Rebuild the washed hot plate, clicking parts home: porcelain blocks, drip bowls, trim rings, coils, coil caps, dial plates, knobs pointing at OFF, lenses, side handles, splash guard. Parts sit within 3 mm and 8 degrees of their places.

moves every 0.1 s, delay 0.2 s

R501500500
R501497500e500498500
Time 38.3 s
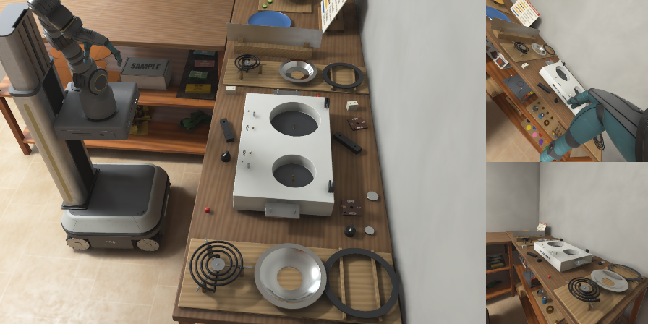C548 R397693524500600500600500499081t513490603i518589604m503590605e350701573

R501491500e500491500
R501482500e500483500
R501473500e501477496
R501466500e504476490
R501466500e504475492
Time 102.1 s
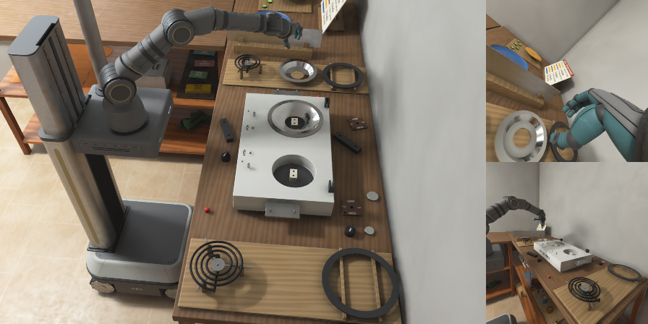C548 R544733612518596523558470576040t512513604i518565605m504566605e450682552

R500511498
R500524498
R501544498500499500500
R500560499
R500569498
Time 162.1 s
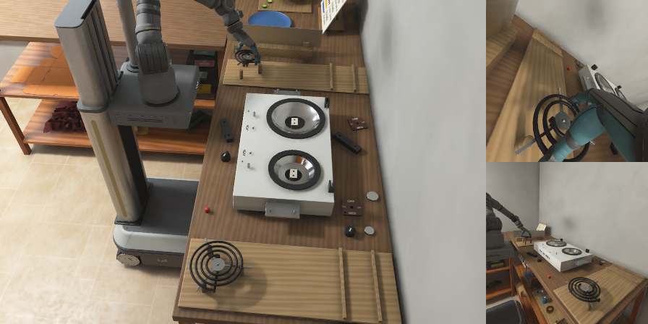C548 R503760629500600500575500434081t513483601i518595601m503591604e419675616

R529475477t500520506i499490503m501495501
R541481467t500519504i500489503m500495501
R549486460499499500500t500495499i501501500m499500500
R547489461
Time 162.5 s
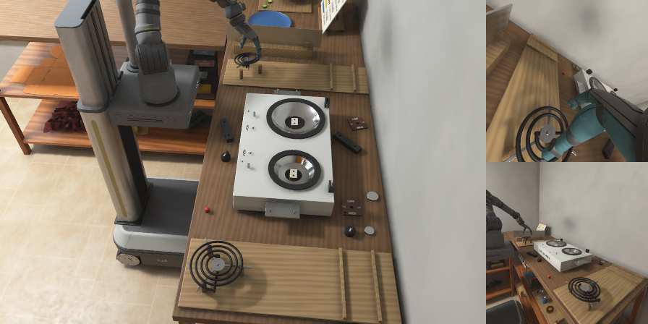C548 R507753627500600500575500434078t513496605i517586605m504587605e420672613

R533493472
Rm500501500
hold
hold
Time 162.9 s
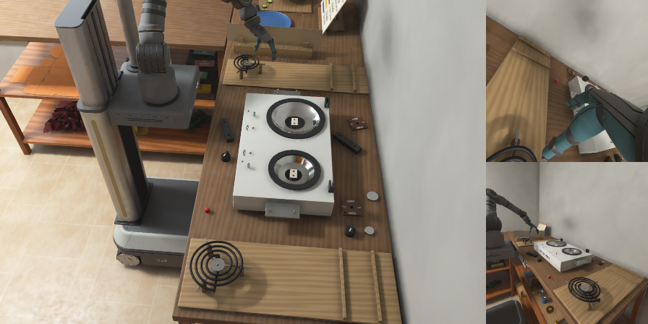C548 R521749615500600499576500435081t512493604i518586605m503587605e430671611

hold
R496498502t500499499i500502499m500501500
R489498507t500493497i500507497m500507498
R476506517500499500500t500488494i500513493m500512494
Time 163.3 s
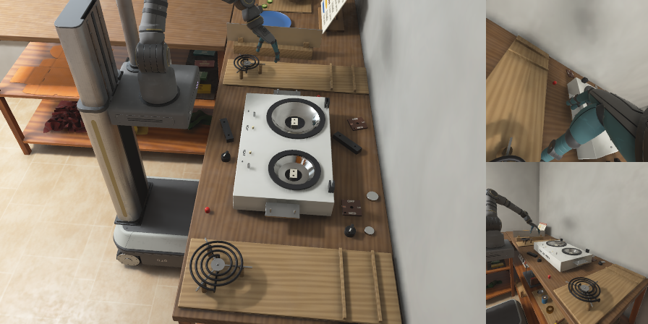C548 R522748614500600499576500435081t513492604i518587605m503587605e430671611

R464517526500498500500t499486493i500516491m500513493
R457525531t498490494i500512492m500509494
R456527532501498500500t498495497
R463523526t501498499e481505504
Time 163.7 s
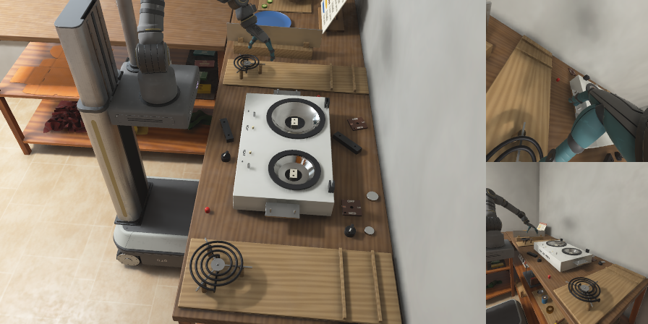C548 R513752621500600499577499436081t512479597i518599600m503600599e424671612

R472517519e490501500
R484510511t502500499i500501500
hold
hold
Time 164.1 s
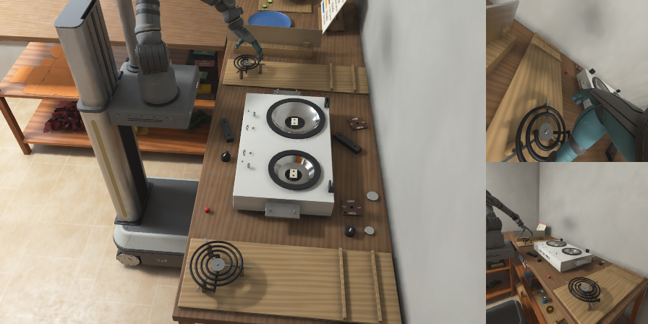C548 R503758628500600500577500437081t513477596i518602596m503602597e419672613

hold
hold
R500509499500499501500
R500519500
R500524499
